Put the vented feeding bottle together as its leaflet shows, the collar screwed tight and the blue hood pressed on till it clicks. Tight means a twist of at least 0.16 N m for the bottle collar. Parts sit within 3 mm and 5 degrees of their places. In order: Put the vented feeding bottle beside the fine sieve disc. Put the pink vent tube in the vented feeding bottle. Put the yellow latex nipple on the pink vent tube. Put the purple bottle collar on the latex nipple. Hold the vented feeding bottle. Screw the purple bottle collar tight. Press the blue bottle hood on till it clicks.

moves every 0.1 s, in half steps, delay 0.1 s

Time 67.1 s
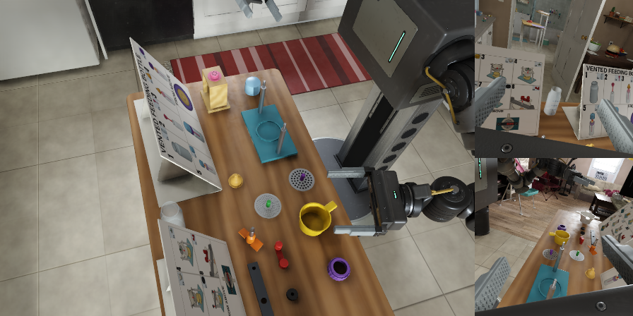C558 R529668470543519412423456453110e534691573 L555665326401510502502497600110e670699319

hold
R490504493503504499500 L482510505501500498500
R474512484508510497500 L458524512500498496500
R460520476513518495500 L428540518498494490500
R454524475518524495489 L411552524498492484492
R455526478520528494500 L402558528500490480500
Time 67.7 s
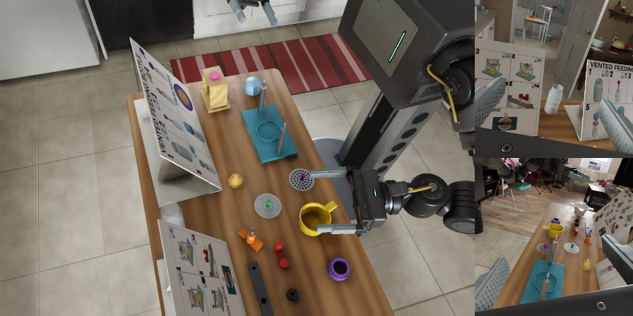C558 R524671467536524410418461457103e532690571 L545671329401515500499498600110e663698316

R455526482519530491489 L402558528501488478486e376498484
R457528488519530491500 L402560528501488478500
R456530491519532491488 L401560530499490478493
R457532498517532490500 L402560533501490478500
R459532504518530488489 L402558533501490478493
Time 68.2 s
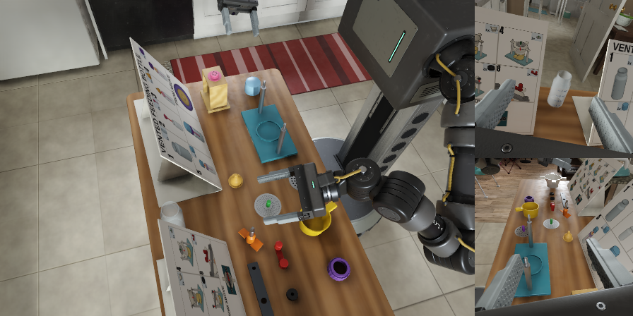C558 R512678463515538409407474474076e529688569 L520686336406532491490499599089e633699314

R462534507516530488500 L402560533502490477500
R463534510516530489489e501482513 L403562531502488477500
R466536513516532489500e503480519 L406564528503488477500
R468536517516532488492e501484513 L409568527503490479500
R472540514515532487500 L420566521501492483500
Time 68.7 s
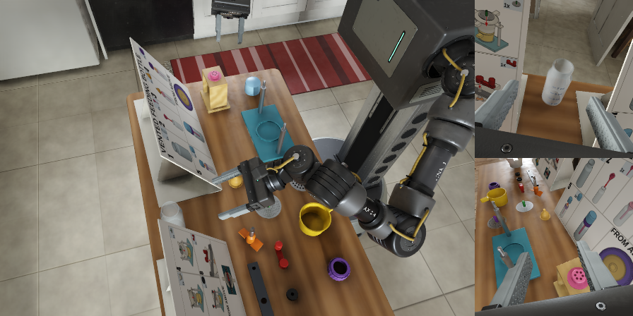C558 R503687465495550414401486498048e529685571 L495701343415550483480499598082e603702325

R475540513515532487500e499492502 L437560513500494489500
R477540507513530486500e497486503 L463542505502496495500
R480540504513530486500e492486499
R483544499512528488500 L498504499
R486542492509524491500e488506482 L500500500
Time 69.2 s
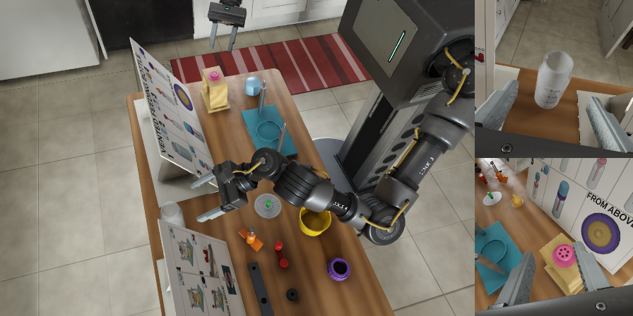C558 R497697468480561424403497523047e528682572 L484712345419556481476500597082e593703333

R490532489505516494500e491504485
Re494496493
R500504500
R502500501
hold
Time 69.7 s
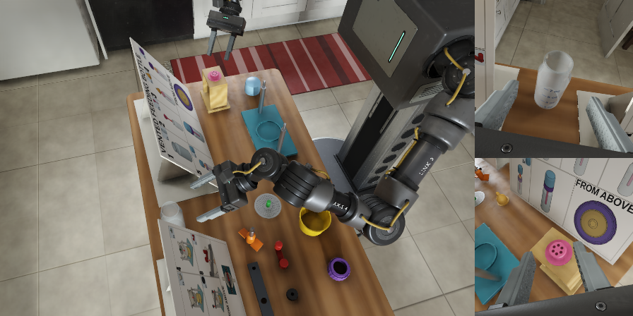C558 R495703466475565428405500532047e526683569 L484712345419556481477500597082e593703333

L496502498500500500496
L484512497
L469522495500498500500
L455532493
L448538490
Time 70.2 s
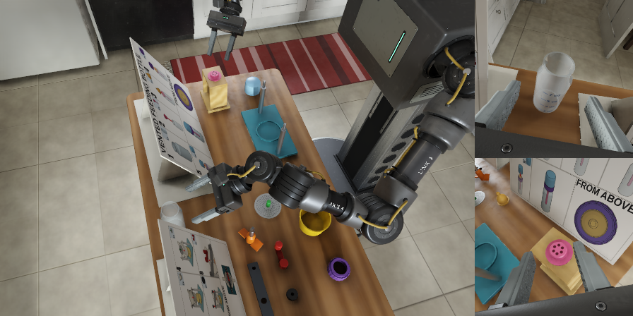C558 R495703466475565428405500532047e527683569 L480715345420556480476500597078e592703333

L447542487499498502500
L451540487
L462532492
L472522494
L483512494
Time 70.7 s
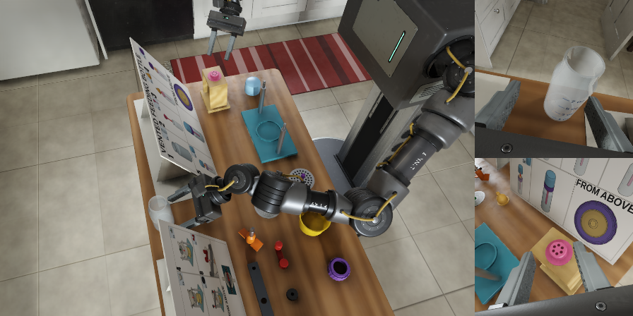C558 R495703466475565428405500532047e526683569 L468725342420556479475500597078e586701337

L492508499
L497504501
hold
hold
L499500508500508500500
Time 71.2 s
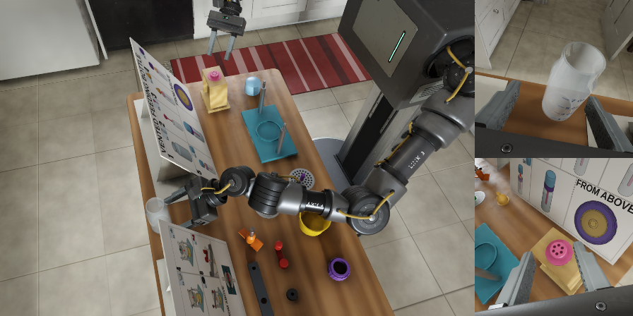C558 R495703466475565428405500532047e526683569 L466726341419555479475500597078e585700338

L496502514500516500500
L487504514500524500500
L477504512500526500500
L470502508500520500500
L467502505501510498500
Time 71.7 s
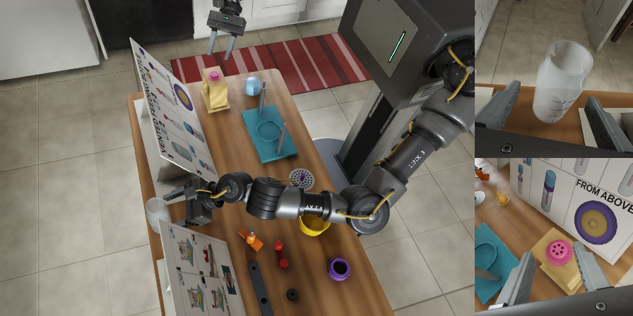C558 R495703466475565428405500532047e527683569 L462727344417555492491500600078e584698337

L471500502
L477498498500502500500
L486498498
L492500499
hold
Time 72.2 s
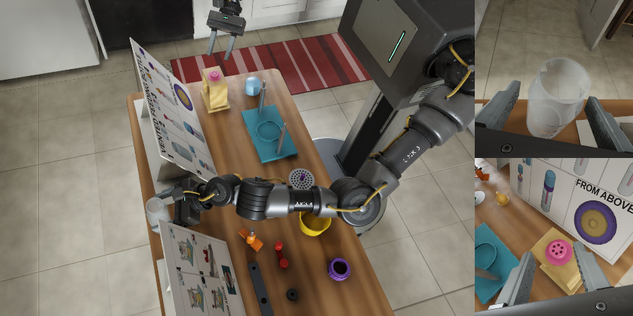C558 R495703466475565428405500532047e527683569 L456727344417556495494500600078e578694340

hold
L500500500
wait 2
L500500500500500500460
L500500500500500500460
L500498500500500500460
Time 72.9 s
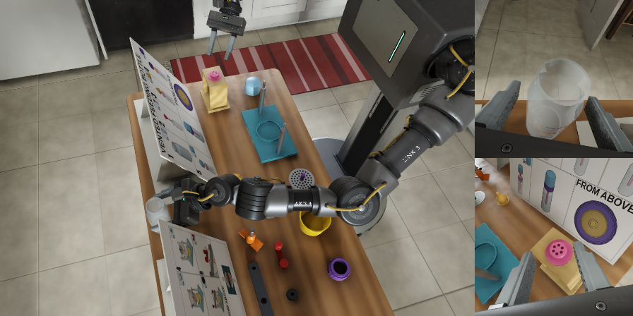C558 R495703466475565428405500532047e527683569 L456727344417556495494500600075e577694341

L500498500500500500460
L500500500500500500460
L500500500500500500490
L504492500500500500490
L512482499500500500490e509506495
L529472498500494500500e524514485
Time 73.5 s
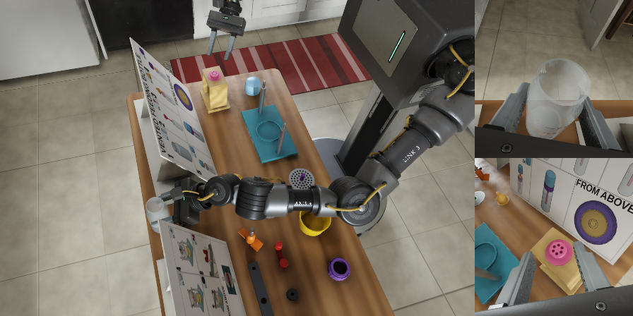C558 R495703466475565428405500532047e527683569 L456726344417556495494500600057e577694340

L559468500500484500500
L582468502500476500500
L594476509500476500500
L597486519500480500500
L596494525500488500500e559540487
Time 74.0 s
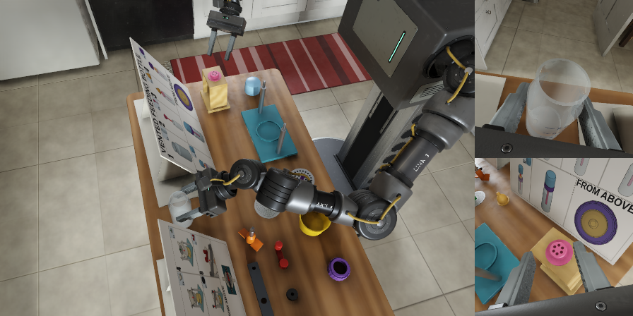C558 R495703466475565428405500532047e527683569 L477719346419556481478500597057e591702334

L594498529500494500500
L594502531
R500506496 L592506534
R495520487 L588514537
R490536478 L579520535
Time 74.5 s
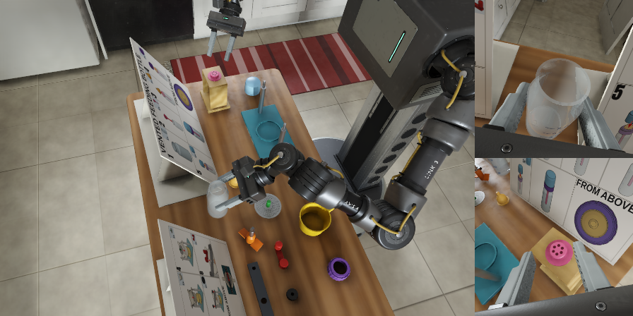C558 R495704465475565428405500532047e527683569 L498719354419555479475500597057e602709332

R488546473 L561522530e541530507
R490544474 L542524523e533522504
R494534480 L526524516
R497520488 L516520509
R497510492 L509514504
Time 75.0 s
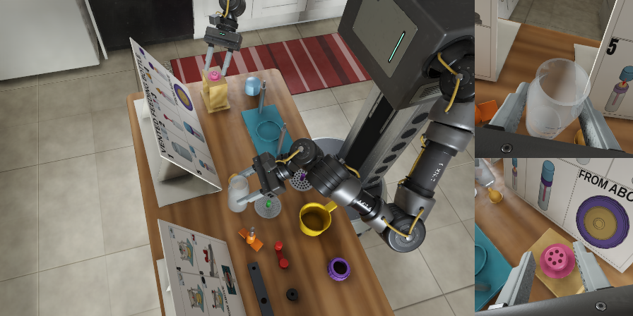C558 R492714459476565428405500532047e527691563 L510725360420556479475500597057e613715332

R499506497 L505512502
L502508501
R500500500 L502504501
hold
hold
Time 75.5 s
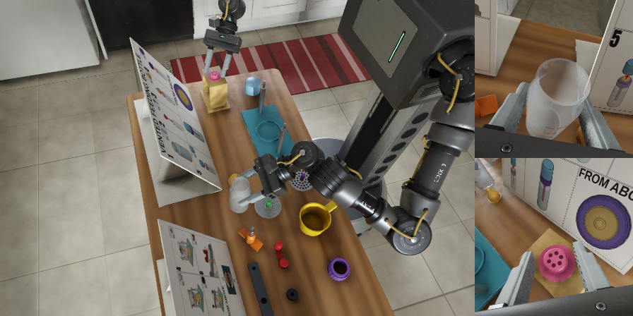C558 R492714459475565428405500532047e527691563 L511727360420556479475500597057e615714330

hold
R500500500500500500460 L500502500500500500523
R500500500500500500460
R500500500500500500460
R500500500500500500460
R500500500500500500472
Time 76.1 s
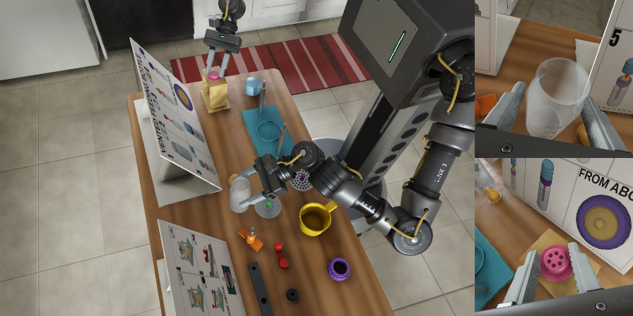C558 R492714459475565428405500532028e527691563 L511727360420556479475500597072e615714330

hold
R500498500 L502498501
R500484500 L509490504
R500470500 L519480506
R502462501 L525476509e474512524
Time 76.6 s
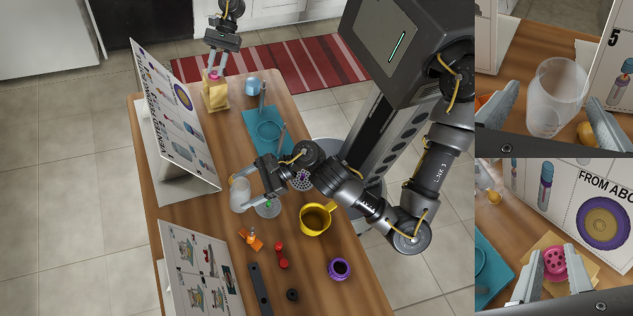C558 R492713459475565428405500532026e526691563 L512726361420556479475500597080e615714330

R502462501 L525474507e453498523
R500456500 L516470514502502501500e434446481
R498450499e479452502 L516478503504498500500e433382429
R500444500e477444503 L523488488505496498500e446344410
R500442500e479446502 L529494478504494495500e456352426
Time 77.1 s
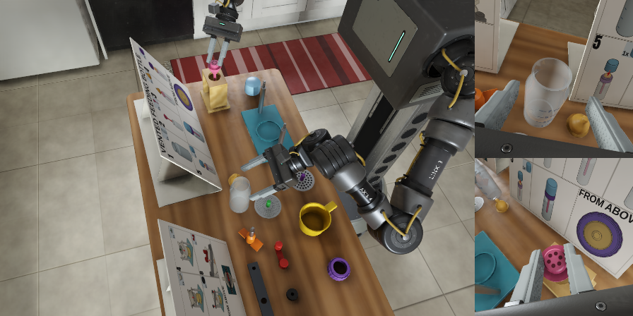C558 R492702459475565428405500532026e522683562 L517719363419555480475498597080e604705328

R502436496e478438499 L532496473511490494500e475376447
R500426496e478420501 L533498466521484492500e500402456
R504428476e471422482 L532504464530480492500e522426461
R511440441e462430452 L529504465532478492500e528444467
R514460410e453450418 L526506466531476494500e527452473
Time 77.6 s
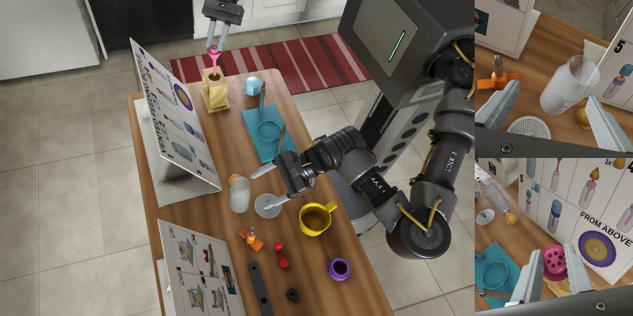C558 R493685456475564428405500532026e516666562 L525719356424561480463484592080e601677313

R513474392e456456402 L524504467531476494500e529456478
R516484387e460460394 L525504469532476492500e531454479
R516490385e466468389 L526502472530474492500e527464479
R519494384 L526502472529474493500e529468484
R519498384 L526502470527474493500e530468483
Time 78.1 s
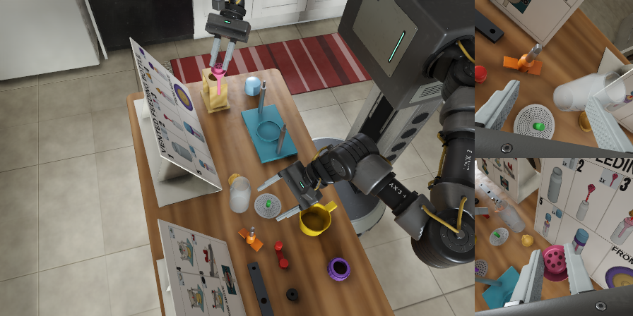C558 R497679425476565428405500532026e505654532 L532720348432571482441462572080e610665306

R517500383 L525502469527474493500e531468485
R517502383 L526500472527472493500e528474486
R519506384 L526498472527472494500
R523510385 L528498471525472494500
R521512393 L528498471526470492500
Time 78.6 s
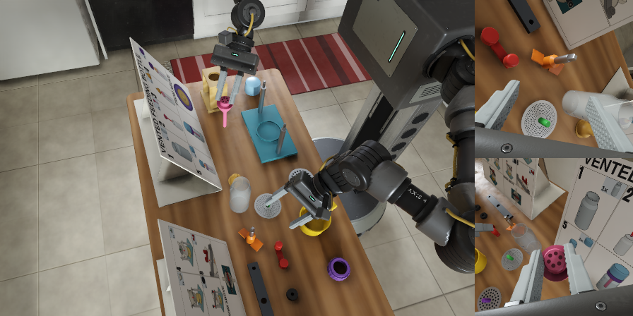C558 R501680398476565428405500532026e504652508 L538720341439578484426452548080e616660304

R519514408 L528498471524470491500
R515512437 L527496475524470491500
R509506471 L527496475523470493500
L528496475523468493497
R499500502 L529494474521468492497e523474497
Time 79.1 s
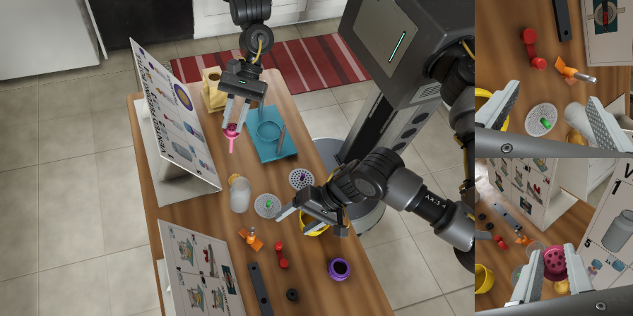C558 R505683382475565428405500532026e508653489 L546719333450585487414451512080e625656301

L528494475519468491500e520474494
L529494474519468491500e521478496
L530496476520466489500e518478495
L533496475520466489500e520474496
Re500498500 L531494479517466490500e519476497
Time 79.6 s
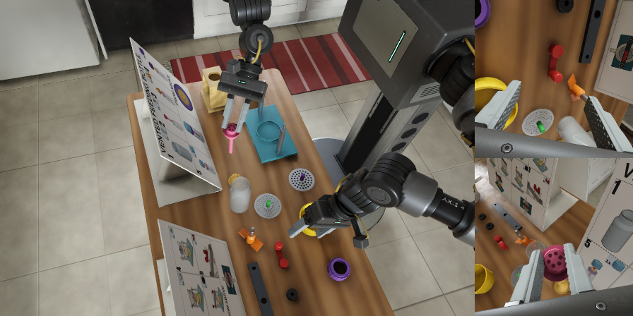C558 R505683382475565428405500532026e508653489 L553718327459591489411458481077e629651300

L531494479517466490500e521482498
L532494477516466489500e518480499
L534496478516466489500e521478498
L534496478513464490500e521480498
L533496480513464490500e518484499
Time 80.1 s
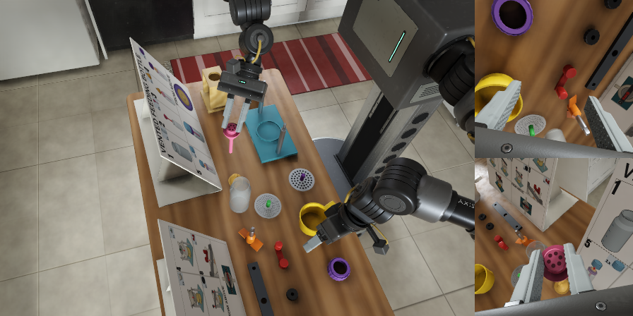C558 R505683382475565428405500532026e508653490 L561717322470595492419470450077e634646300

L535498481514464489500e515488500
L535500481512464488500e513486499
L537504481512464488500e513484501
L536508483509464489500e513484501
L533512484509464489500e508488501
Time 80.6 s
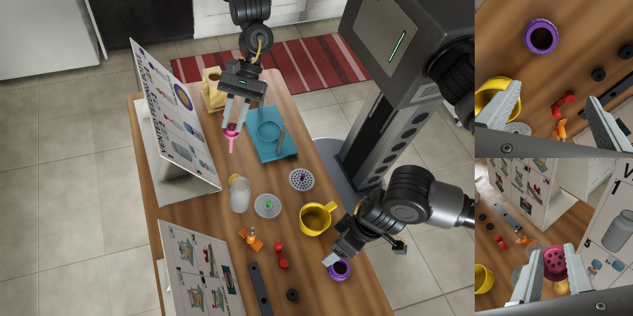C558 R505683382475565428405500532026e508653490 L571718316482598495440485422077e639641300

L532516488509464489500e504490502
L529522489508464488500e500494500
L526530492508464488500
L520534494506464487500
L517538497506462487500
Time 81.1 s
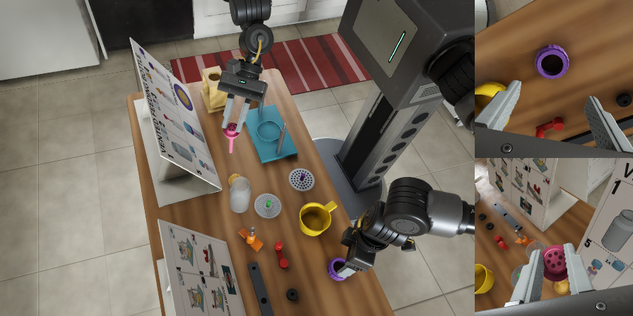C558 R505683382475565428405500532026e508653490 L578723314492600498464495407077e640640300

L512542497505466489500
L509550500504474491500
L504544500501482494500
L503524499
hold
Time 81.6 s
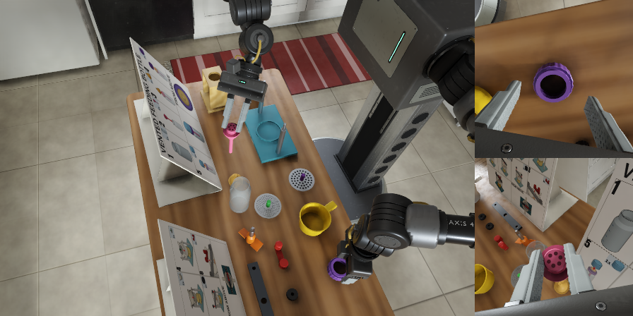C558 R505683382475565428405500532026e508653490 L580734313500600500487500401077e635643300

hold
hold
R506500481
R513500460
R520500441
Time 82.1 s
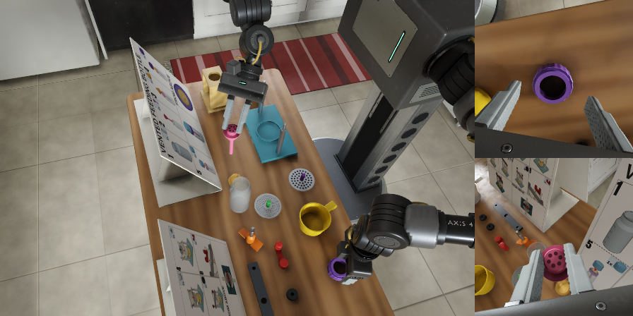C558 R506683379476565428405500532026e508653489 L580734313500600500487500401077e635644300

R523500434
R525506430
R524512432
R517528446
R513542462
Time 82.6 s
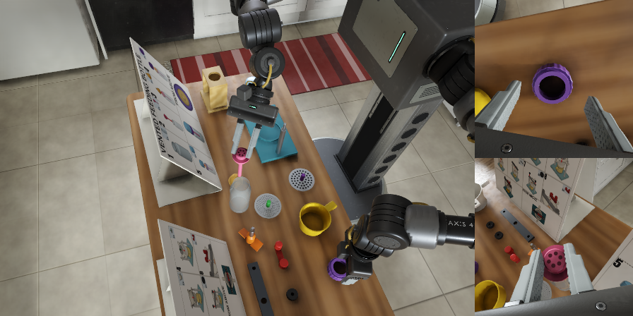C558 R512685362476565428405500532026e515651473 L580734313500600500487500401077e635644300

R506558481
R502570495
R499572502
R499568502
R500556500
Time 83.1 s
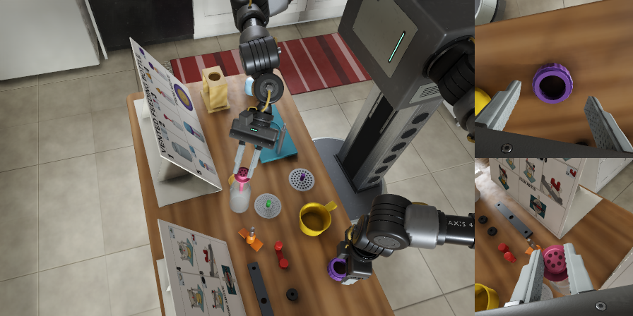C558 R513702359475565428405500532026e518663470 L580734313500600500487500401077e635644300

R502544501
R499532502
R499524502
R499516502
R502512501
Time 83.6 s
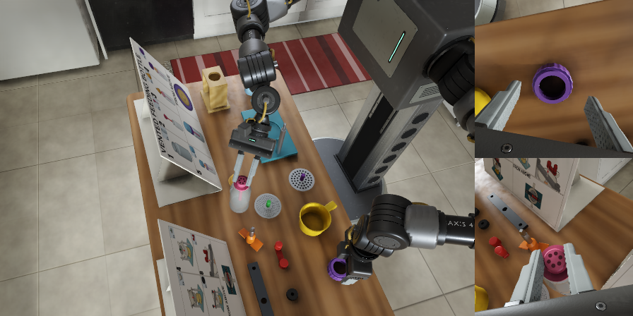C558 R513710359475565428405500532026e518667471 L580734313500600500487500401077e635644300

R502508501
R500506500
hold
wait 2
R500502500500500500519
hold
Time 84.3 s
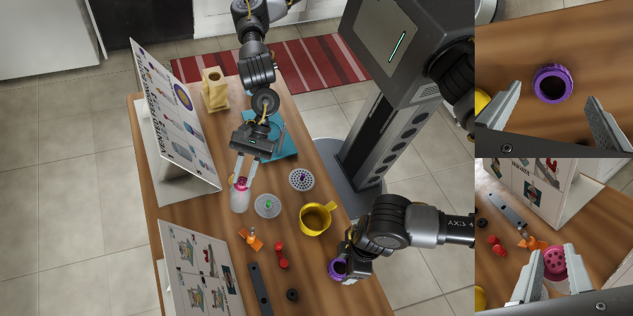C558 R513711359475565428405500532026e518669471 L580734313500600500487500401077e635644300

hold
hold
R502496501
R503478508
R503460517
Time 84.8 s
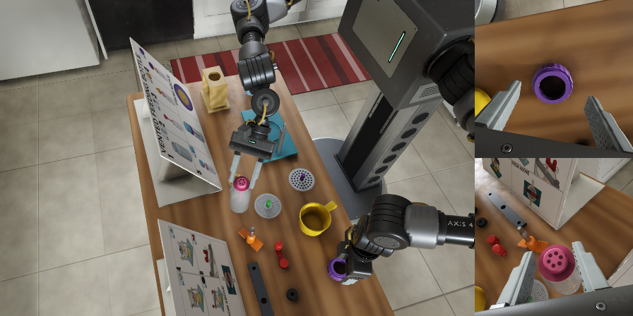C558 R513712359475565428405500532045e518669471 L580734313500600500487500401077e635644300

R499462528
R494478537500502500496
R489510554499504502500
R489536569497504501492 L499500502
R494556578497506501500
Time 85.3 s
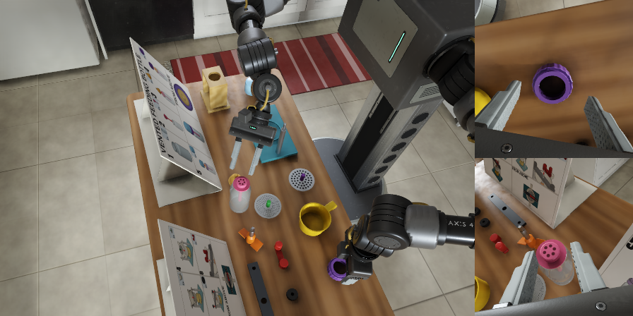C558 R512706367474564428406499534041e514666478 L580734313500600500487500401077e635644300

R501560577497506501500
R511564568497506501500
R517564556497506501500
R514550533
R506534511
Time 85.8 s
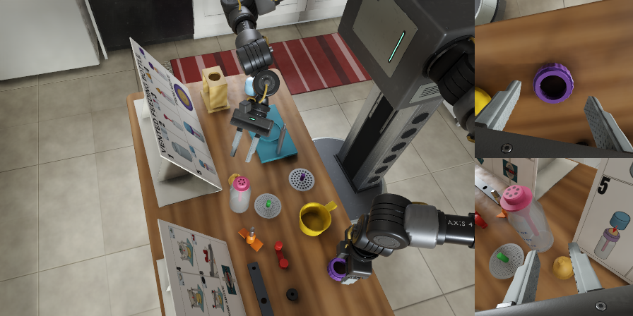C558 R513723386469562428408500539036e512681497 L580734313500600500487500401077e635644300

R500516500
hold
R500500500
hold
hold
R495514491
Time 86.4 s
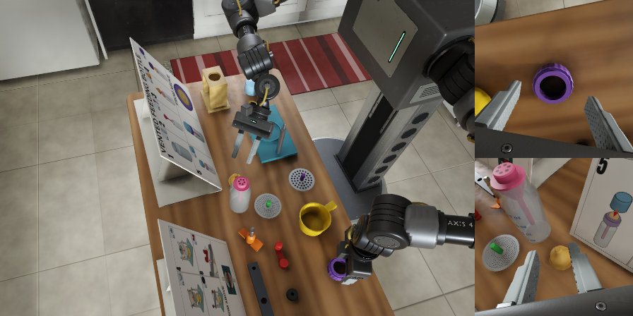C558 R514726386469562428408500539036e512683497 L580734313500600500487500401077e634644300

R490530483
R487544475
R486546472
R489538475
R492526483
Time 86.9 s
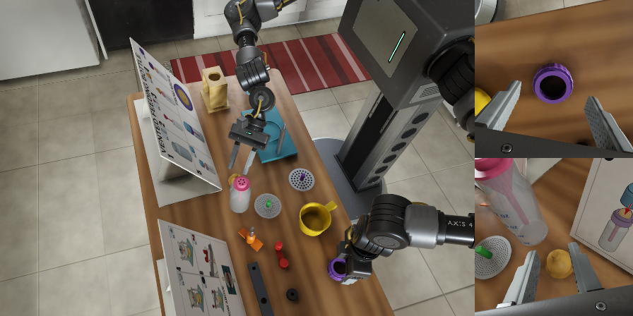C558 R511735380469562428408500539036e515687493 L580734313500600500487500401077e634644300

R497516492
R498510495
hold
hold
hold
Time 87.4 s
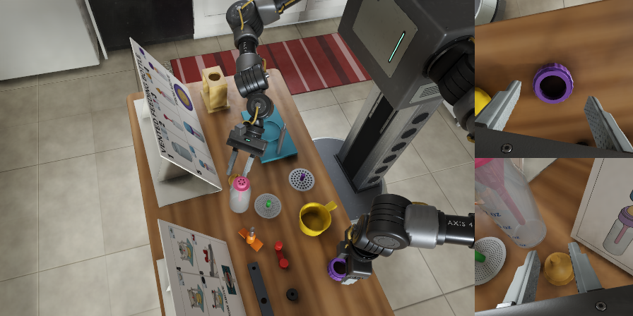C558 R510738379469562428408500539036e516688492 L580734313500600500487500401077e634644300

R500500500500500500465
hold
hold
hold
hold
hold
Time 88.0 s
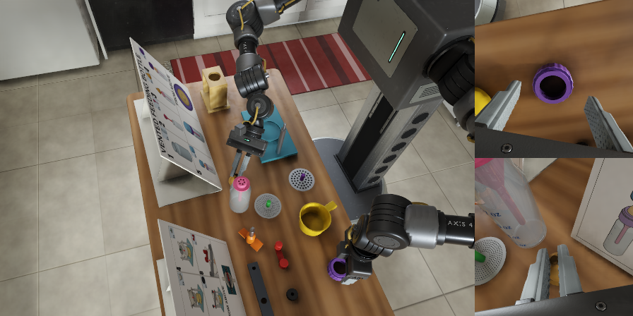C558 R510738378469562428408500539011e516688492 L580734313500600500487500401077e634644300

R501486503
R499462502
R500436500
R501418498
R503406497
R506402496500502500500
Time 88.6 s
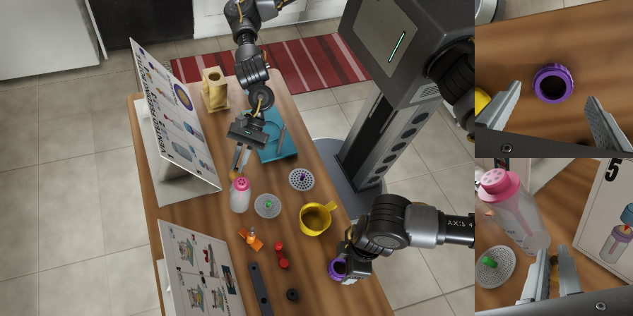C558 R510724378469562428408500539011e513680491 L580734313500600500487500401077e634644300

R511402494
R521404492
R527414494
R526428501
R518450504
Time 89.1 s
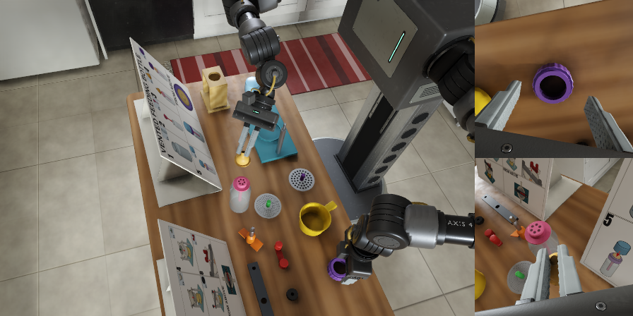C558 R514703377469562428408500540011e511668486 L580734313500600500487500401077e634644300

hold
R502494501
hold
hold
R497500481
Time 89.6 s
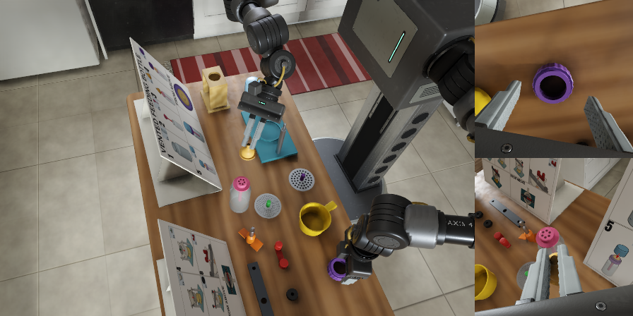C558 R516696378469562428408500540011e511663484 L580734313500600500487500401077e634644300

R493500462
R490500443
R489502436
R489508436
R491514446
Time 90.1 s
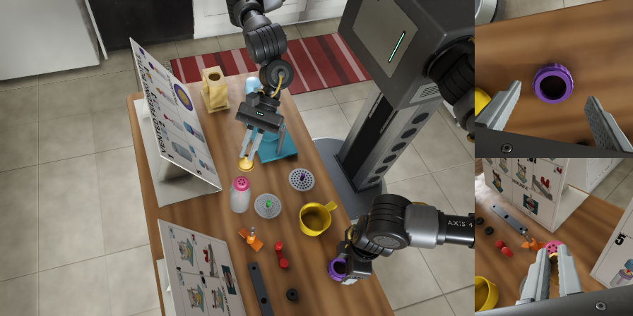C558 R514696368469562428408500540011e514662476 L580734313500600500487500401077e634644300

R494522464
R497526481
R498524495
R498520499
R500514500
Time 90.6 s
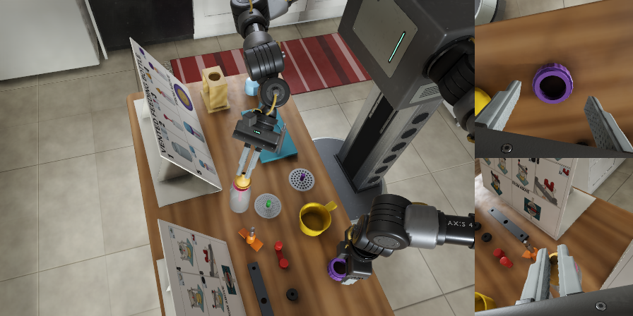C558 R513702359469562428408499540011e518664470 L580734313500600500487500401077e634644300

R502516501
R499518502
R497520501
hold
R497518501
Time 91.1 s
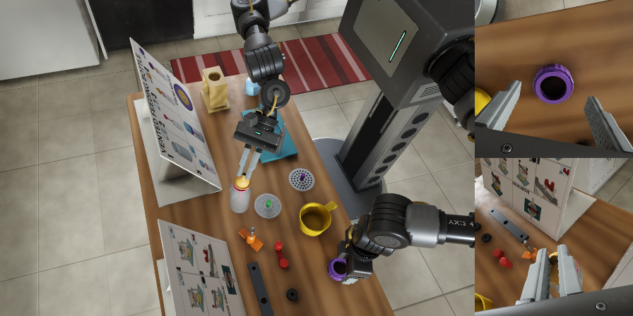C558 R513702359468560427408499540012e518666471 L580734314500600500487500401077e634644300

hold
hold
R496506500
R496498500
R496496500
